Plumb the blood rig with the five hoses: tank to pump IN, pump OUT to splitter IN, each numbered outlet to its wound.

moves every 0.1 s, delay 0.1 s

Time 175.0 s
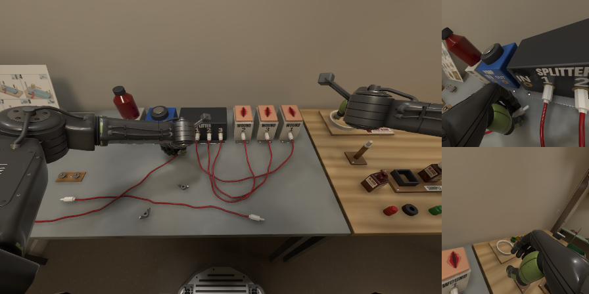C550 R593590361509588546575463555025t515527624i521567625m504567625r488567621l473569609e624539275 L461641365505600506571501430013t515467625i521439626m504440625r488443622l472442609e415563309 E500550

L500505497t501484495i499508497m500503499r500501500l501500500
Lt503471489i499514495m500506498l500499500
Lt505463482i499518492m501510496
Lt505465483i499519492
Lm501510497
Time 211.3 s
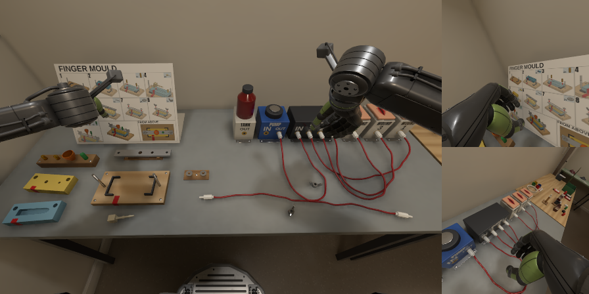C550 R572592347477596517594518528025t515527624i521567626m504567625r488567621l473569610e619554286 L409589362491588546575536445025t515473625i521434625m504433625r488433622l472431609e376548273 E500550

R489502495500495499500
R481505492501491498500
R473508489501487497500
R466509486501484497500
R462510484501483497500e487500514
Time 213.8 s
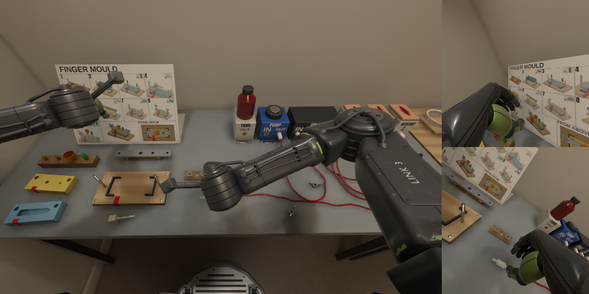C550 R493627317493600499498500600025t515527624i521567626m504567625r488567621l473569610e570567314 L410590362491588546575536445025t515473625i521434625m504433625r488433622l472431609e377548273 E500550

hold
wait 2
R501499499500499500500
R502499499
hold
hold
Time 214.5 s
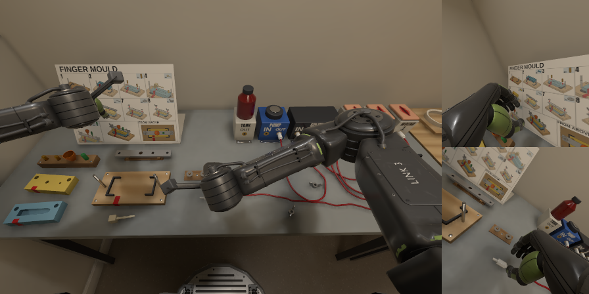C550 R493628317492600499497500600025t515527624i521567626m504567625r488567621l473569610e570567314 L410590362491588546575536445025t515473625i521434625m504433625r488433622l472431609e377548273 E500550

hold
R500503500
R500508500
R500516500
R499521501
R500522500e498511498
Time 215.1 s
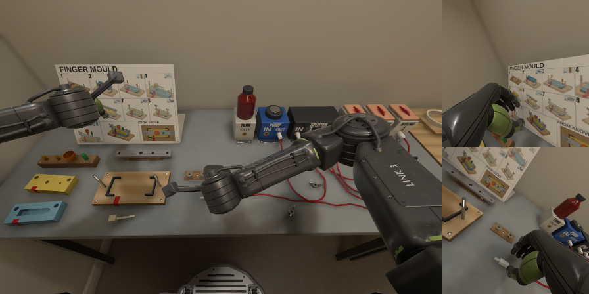C550 R493633318493600499497501600025t515527624i521567626m504567625r488567621l473569610e570570313 L410590362491588546575536445025t515473625i521434625m504433625r488433622l472431609e377548273 E500550

R500519500e497509498
R500512500e499506499
R501507499e499504499
hold
R501500499
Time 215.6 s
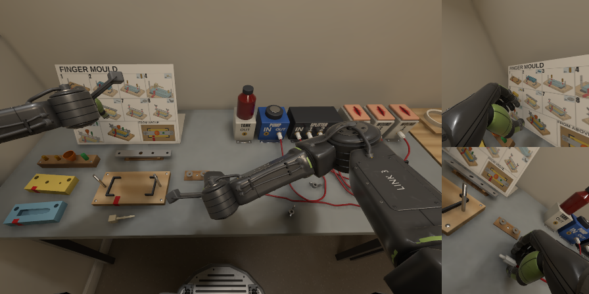C550 R493641318492600499497500600025t515527624i521567626m504567625r488567621l473569610e569575312 L410590362491588546575536445025t515473625i521434625m504433625r488433622l472431609e377548273 E500550

hold
hold
R499501498500498500500t500505500i500494500m500495500r500496500l500495500
R498502498
R499504498t500505500i500494500m500495500r500496500l500495500
R500506499t500504500i500494500m500495500r500496500l500494500
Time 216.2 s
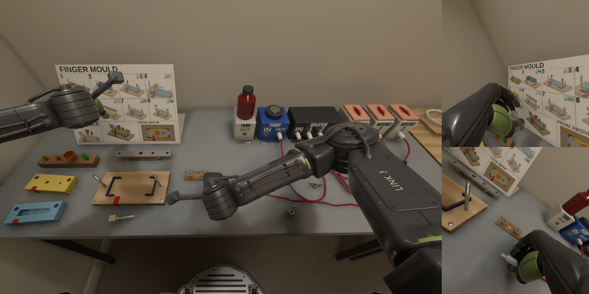C550 R492642318493600499496500600016t515531624i521562626m504562625r488563621l473564610e569575312 L410590362491588546575536445025t515473625i521434625m504433625r488433622l472431609e377548273 E500550

R501505498500499501500t500504500i500494500r500496500l500494500
R501505497t500500499i500499500m500496501r500496500l500494500
R501505497499500500500t500500499m500496500r500496500l500494500
Rt500508498i500494498m500499500r500492500
R501505496t502523493i500487496m500497499
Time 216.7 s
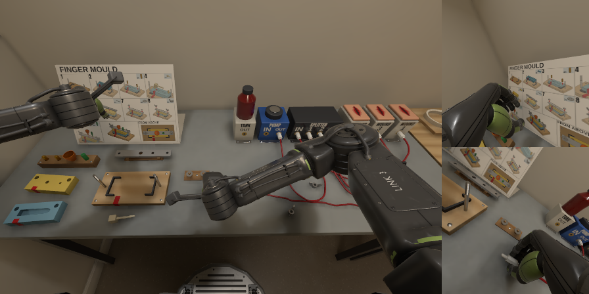C550 R491642319492600501495499600013t515530624i521558626m504558625r487558621l472556610e569576312 L410590362491588546575536445025t515473625i521434625m504433625r488433622l472431609e377548273 E500550

Rt504535486i499481493m501495498
Rt505537483i499479491m501492497
Ri499478490m501491496
Ri500477490l500499500
Rt505535482m500491496
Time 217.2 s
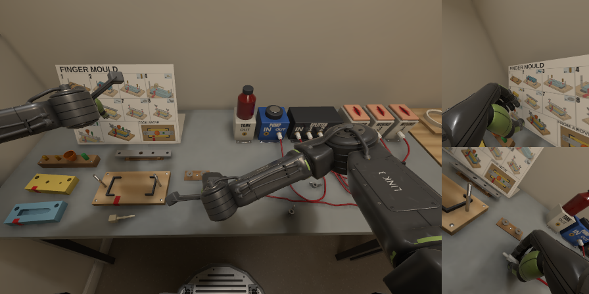C550 R491642318492600501495499600009t515535624i516558626m504558625r487552621l472554610e569576312 L410590362491588546575536445025t515473625i521434625m504433625r488433622l472431609e377548274 E500550

hold
hold
hold
R501499498t504536482i496477490m500490496r500498500l500499500
R502492498
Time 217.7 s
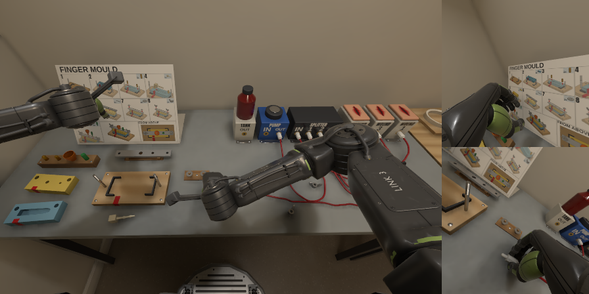C550 R491642318492600500495499600009t515535624i523558626m504559625r487553622l472553610e568576312 L410590362491588546575536445025t515473625i521434625m504433625r488433622l472431609e377548274 E500550

R503480501500501501500e503487503
R505470503500503501500t504534485i495478491r500496499
R507470507498506502500t503527489i495482493m501491497r501494497l500499500
R509474511496509504500r501494497
R511482515495512505500i499479492r501495498
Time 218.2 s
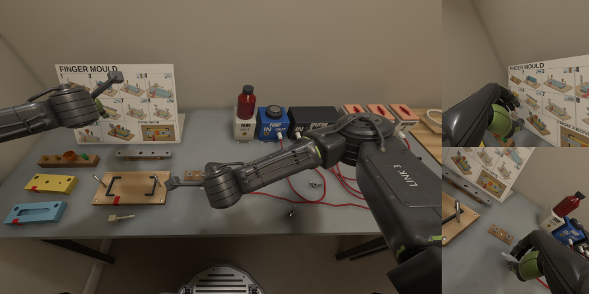C550 R494630321489599498502502600009t516536624i521559627m503559626r487551622l472552610e571570313 L410590362491588546575536445025t515473625i521434625m504433625r488433622l472431609e377548273 E500550

R512488518494514505500t501527489
R512491518493515505500e512495498
R512492518493516506500
R513491517494516506500
R513492516494515506500
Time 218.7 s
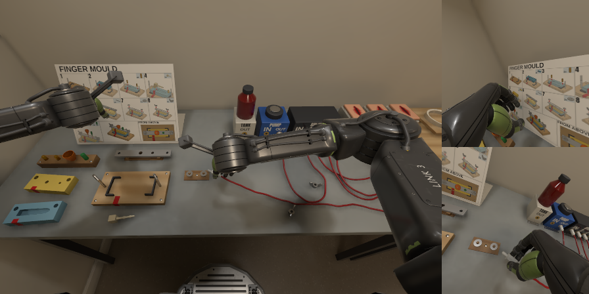C550 R499624330477597491528516595009t517535624i519560627m503558626r487549621l472551610e579567312 L410590362491588546575536445025t515473625i521434625m504433625r488433622l472431609e377548273 E500550

R513492515493516506500
R513492514493516505500t502528488i500478492m501491496r501497499l500499500
R513492514493516505500
R513493514494515506500t502530487i501477491
R513493514494515506500t502531487i503476491m501491496
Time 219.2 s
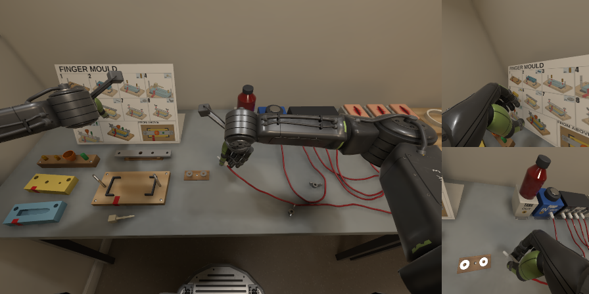C550 R506620340462592488554533577008t517536624i517560627m503557626r488547621l472551610e586568309 L410590362491588546575536445025t515473625i521434625m504433625r488433622l472431609e377548273 E500550

R513492513493515506500
R513494512493516506500t502531486e507499497
R513497511494516506500t502532485i502474490m501490495e506500497
R512501509494516506500t502533485r500498499e505503497
R512505507493516505500t502533484
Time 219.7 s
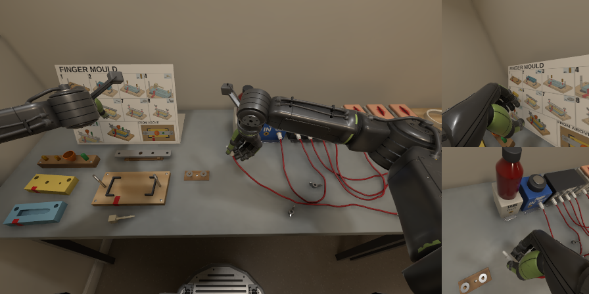C550 R511618346449586489568547556008t518536625i520560628m503557626r488547621l472551610e589568308 L410590362491588546575536445025t515473625i521434625m504433625r488433622l472431609e376548273 E500550

R511507505493515506500t502535483i498474489m501489495l500499500
R511509504493516506500t502536483i497474489
R511510504493516506500
R511509504494515506500
R511509504493515506500
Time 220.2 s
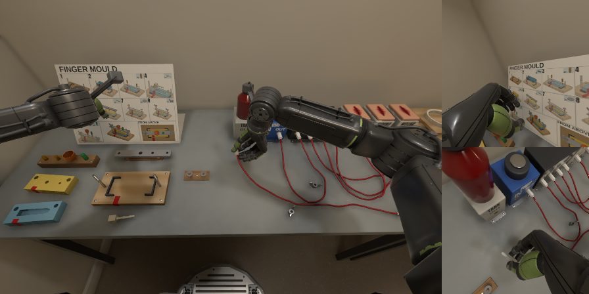C550 R517622349438578496575561527009t518535625i522559628m503557626r488548621l472550610e592572305 L410590362491588546575536445025t515473625i521434625m504433625r488433622l472431609e376548273 E500550

R510509504493516506500
R509509503494514505500
R508507502495512504500
R506504501496509503500
R504502501498505502500
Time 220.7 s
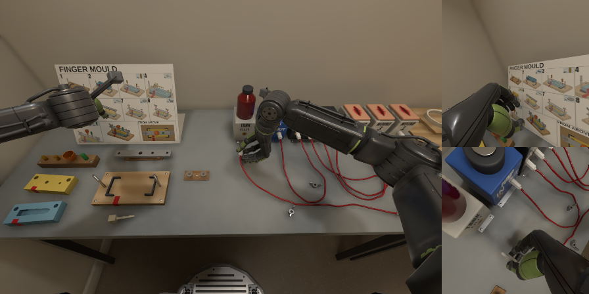C550 R521627352430572504572570500009t518535625i522559628m503557626r488548621l472550610e595577302 L410590362491588546575536445025t515473625i521434625m504433625r488433622l472431609e376548273 E500550

hold
R501499499500501501500
R501499499
hold
hold
hold
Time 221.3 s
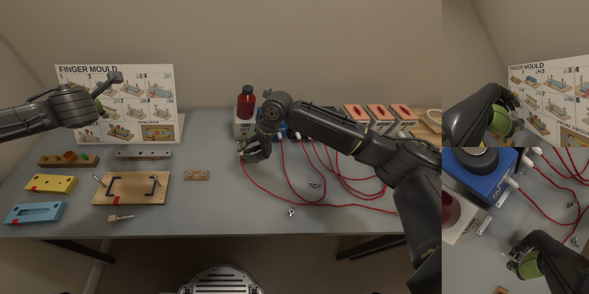C550 R521628352429570506570571497009t518535625i522559628m503557626r488548621l472550610e595578301 L410590362491588546575536445025t515473625i521434625m504433625r488433622l472431609e376548273 E500550

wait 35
R503501504
R506504511501499500500
R509508520e494498504
R512511527502499500500
R511510529502499500500
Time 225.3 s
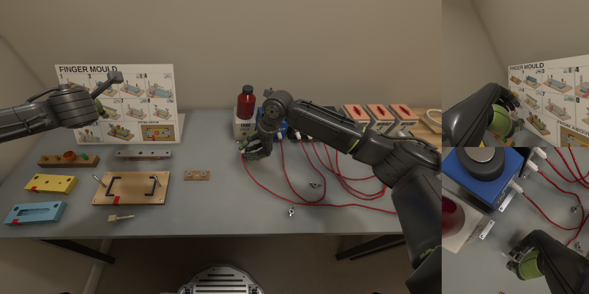C550 R524630358429571506571571498009t518535625i522559628m503557626r488548621l472550610e594578302 L410590362491588546575536445025t515473625i521434625m504433625r488433622l472431609e376548273 E500550

R509508527501499500500t503539480i497472488m501488494
R505503523501499500500
R503500518
R501499513
R500499509
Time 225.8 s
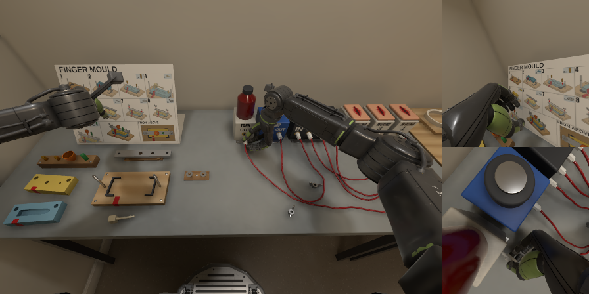C550 R527634371429570505571571501008t518535625i521559628m503557626r488548621l472550610e587578305 L410590361491588546575536445025t515473625i521434625m504433625r488433622l472431609e376548273 E500550

R501499506
R501498503
hold
R502500500
hold
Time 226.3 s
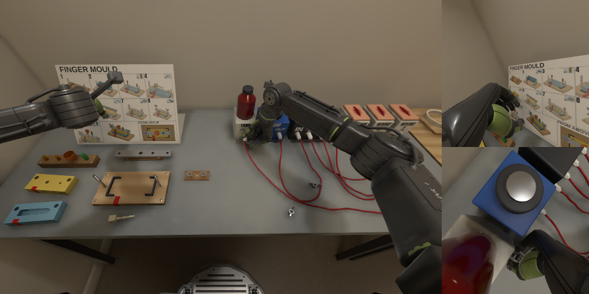C550 R527633375429570505571571501008t517535625i521558628m503557626r488548621l472550610e585577307 L410590362491588546575536445025t515473625i521434625m504433625r488433622l472431609e377548273 E500550

hold
hold
R501499502499501500500
R501499504498502500500t505546474i497468485m502485493r501496498
R501499505498503500500t505547472i497467484
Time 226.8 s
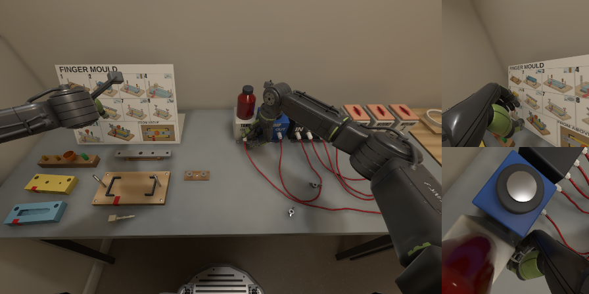C550 R527634375429570505571571500008t517535625i521558628m503557626r488547621l472550610e584577307 L410590362491588546575536445025t515473625i521434625m504433625r488433622l472431609e376548273 E500550

R501498506499503500500
R501498507499503500500t505548471m501484492
R500497507498503500500
R500497509
R500497510499503501500
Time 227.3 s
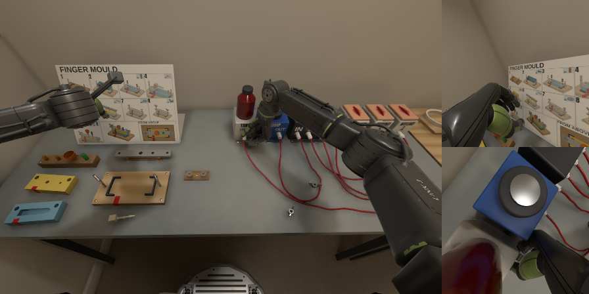C550 R527634378430571505571570494008t516535625i521558627m502558626r488548621l472550610e580577310 L410590362491588546575536445025t515473625i521434625m504433625r488433622l472431609e376548274 E500550

R500497511499503501500
R499496512499503501500
R499496512499503500500
R498496512500503501500
R499496512501502501500
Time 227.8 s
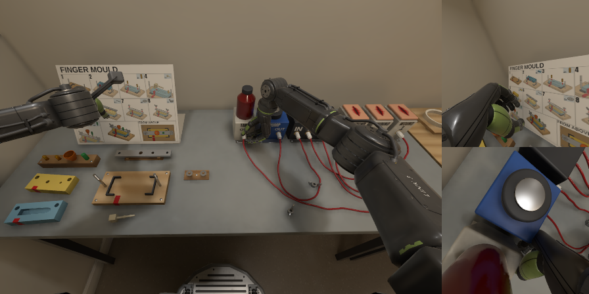C550 R527634380430571504570570488009t513535625i521558627m501559627r487550622l472550610e574576312 L409590362491588546575537445025t515473625i521434625m504433625r488433622l472431609e376548275 E500550

hold
hold
R499496508503499501500
R500497503505497501500
R500497500505496500500
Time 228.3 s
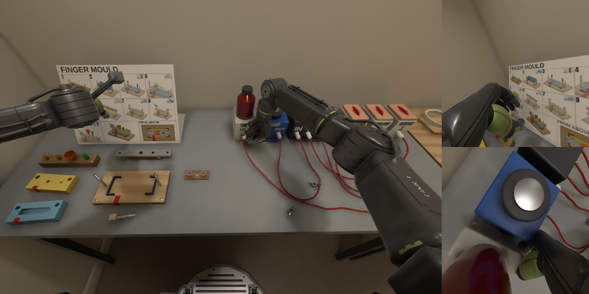C550 R527634380430571505570570490009t513536625i521558627m501560627r487550622l472550610e575576312 L410590362491588546575537445025t515473625i521434625m504433625r488433622l472431609e376548275 E500550

R500497497505496500500
R500497497
hold
hold
R499497498
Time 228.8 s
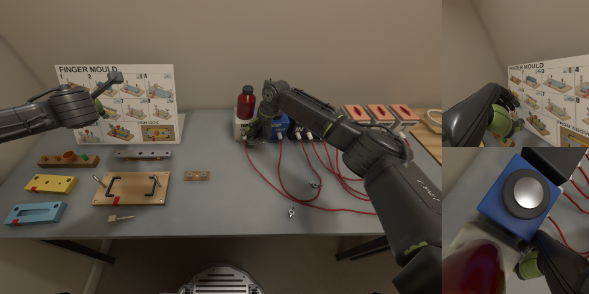C550 R527634378429571506571571497008t516535625i522558628m501559627r488548621l472550610e581577308 L410590362491588546575536445025t515473625i521434625m504433625r488433622l472431609e376548273 E500550

Rt506547473i497469486
R500497498t504536482i498476489m503488494r500501499l499504500
Rt501512495i499494496m502498497r500511500l499510500
Rt499493500i500509499m501507499r500516501l500516500
Rt499490500i501508498m501507499r500513500
Rt499489500i500507498m501506499r500511500
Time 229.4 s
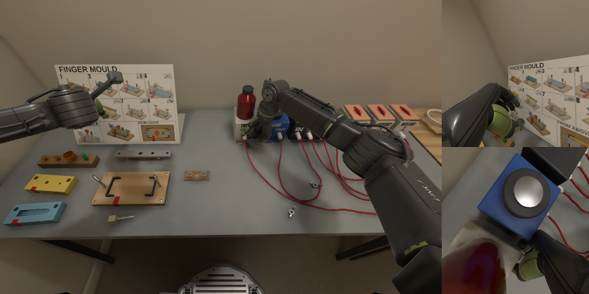C550 R527633378429571506571571497014t516534624i521563627m503563626r488560622l471561610e581577308 L410590361491588546575536445025t515473625i521434625m504433625r488433622l472431609e376548272 E500550

Rt499494500i500503499r500505500l501505499
Rt500499500i500500499m501501500
Ri500499500m500499500
R501499499m500499500l500501500
R502498498
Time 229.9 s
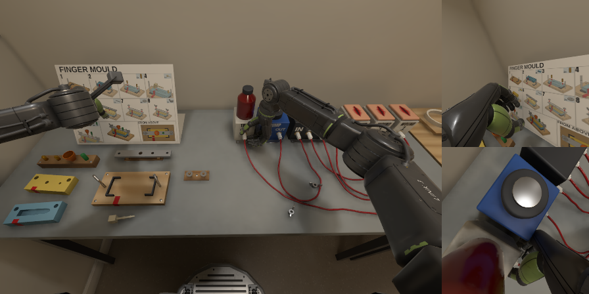C550 R527633378429571506570571497026t515527625i521567625m504567625r487567622l473568609e581577308 L410590361491588546575536445025t515473625i521434625m504433625r488433622l472431609e376548273 E500550

R505496497
R508493496e507494499
R512485492
R515478486501499498500
R517472480502498496500
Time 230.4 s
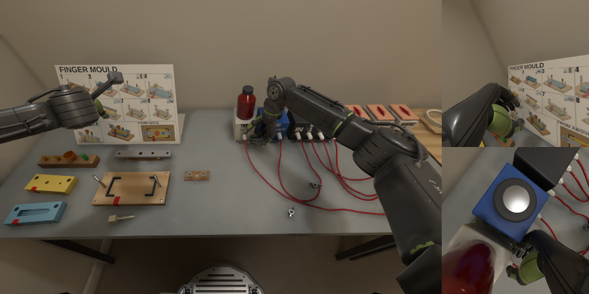C550 R532628374430571506571570498025t515527625i521567625m504567625r488567622l472569609e588574306 L410590361491588546575536445025t515473625i521434625m504433625r488433622l472431609e376548273 E500550

R517467475504497495500
R517465473505496493500
R518465472505495491500
R520466473506494490500
R523468473506494489500
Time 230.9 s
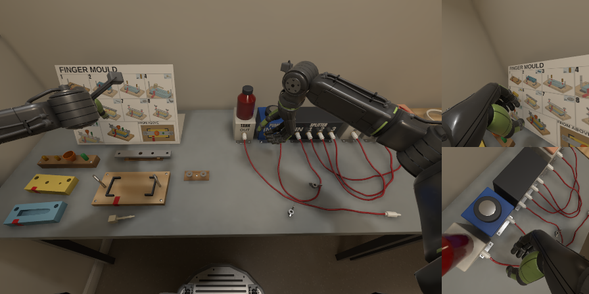C550 R540612362439579508579560508025t515527625i521567625m504566625r488567622l472569609e600568301 L409590361491588546575536445025t515473625i521434625m504433625r488433622l472431609e376548273 E500550

R525468473506494489500e521481486
R525470474505495491500e520481485
R522473477504496492500
R518478481503496494500
R513484487502497496500
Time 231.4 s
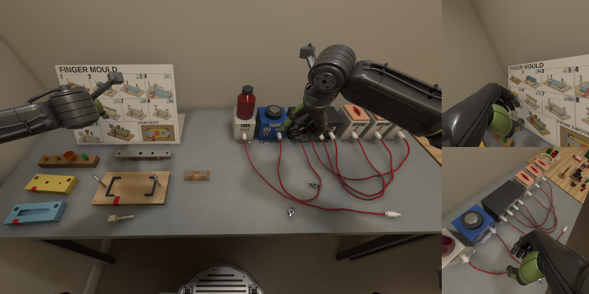C550 R553596349453588512588544521025t515527625i521567625m504566625r488567622l472569609e612558293 L409590362491588546575536445025t515473625i521434625m504433625r488433622l472431609e376548273 E500550

R508491492501499498500
R503496497
R501498499
hold
hold
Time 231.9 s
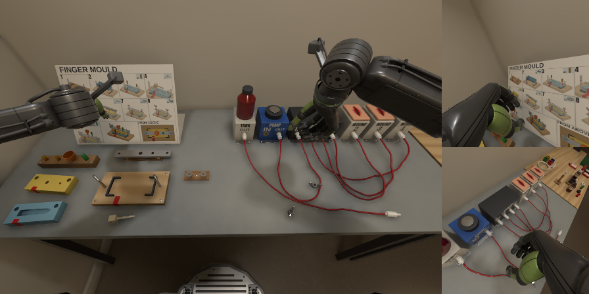C550 R556593346456589513588541523025t515527625i521567625m504566625r488567622l472569609e615556290 L410590362491588546575536445025t515473625i521434625m504433625r488433622l472431609e376548273 E500550

hold
hold
R500499498
hold
R500499499
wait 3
B501495501
B501488501
B500479500
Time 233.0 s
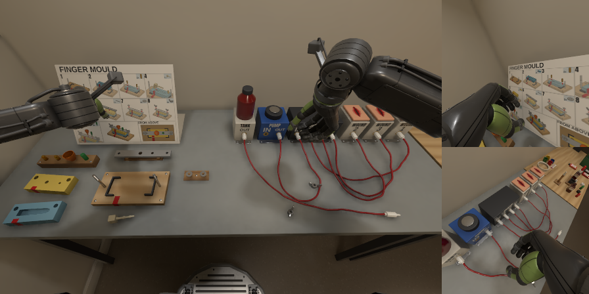C550 R556593346456589513588541523025t515527625i521567625m504566625r488567622l472569609e615556290 L410590362491588546575536445025t515473625i521434625m504433625r488433622l472431609e377548273 E500550

B500470499
R505500498 B500461499
B500454500
B500449500
B500444500
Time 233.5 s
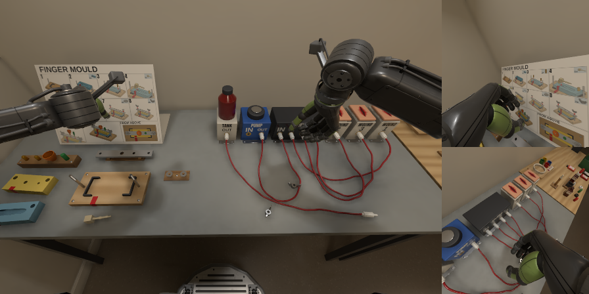C550 R557593346455589513588541523025t515527625i521567625m504566625r488567622l472569609e613556290 L410590362491588546575536445025t515473625i521434625m504433625r488433622l472431609e374548274 E500550

B500441499
B500438499
B500437499
B500436500
B500438500
